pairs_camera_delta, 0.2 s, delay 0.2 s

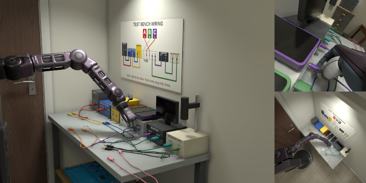R -8 187 1582, 25 91 33, 51 17 -84, 2, tips 12 29 105, 13 49 106, 5 38 52, -9 36 47, -18 35 43. Base. Camera 523, 0 -98 -19

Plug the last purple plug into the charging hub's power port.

position x=+0 y=+0 z=+1 rotation rx=+0.1 ry=-0.1 rz=-0.1 grip=+7 thumb thumb_x=+0 thumb_y=-5 thumb_z=+0 index index_x=+0 index_y=+5 index_z=+0 middle middle_x=+0 middle_y=+0 middle_z=+2 ring ring_x=+0 ring_y=+0 ring_z=+1 little little_x=+0 little_y=+0 little_z=+1 | base forward=+0 left=+0 turn_left=+0.0
